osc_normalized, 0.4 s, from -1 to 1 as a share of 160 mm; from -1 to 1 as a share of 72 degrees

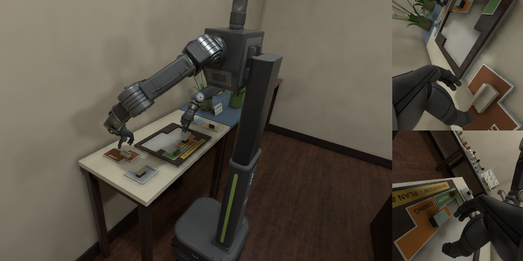R 280 -20 88, 18 20 -96, -28 95 14, 50, tips 12 8 104, 20 71 105, 6 71 105, -8 34 55, -18 33 50. L 446 303 70, 32 8 -95, 1 100 8, 52, tips 13 -7 105, 20 -72 105, 5 -72 106, -8 -34 56, -18 -33 50. Base. Camera -329 949 712, 43 -77 -48, -85 -52 8

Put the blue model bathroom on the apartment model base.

[0.154, -0.389, 0.001, 0.042, 0.033, -0.398, -0.26, 0.000, 0.000, 0.000, 0.000, 0.000, 0.000, 0.000, 0.000, 0.000, 0.000, 0.000, 0.000, 0.000, 0.000, 0.000, 0.019, 0.032, -0.030, 0.002, -0.006, 0.027, -0.28, 0.000, 0.000, 0.000, 0.000, 0.000, 0.000, 0.000, 0.000, 0.000, 0.000, 0.000, 0.000, 0.000, 0.000, 0.000, 0.000, 0.000, 0.000]
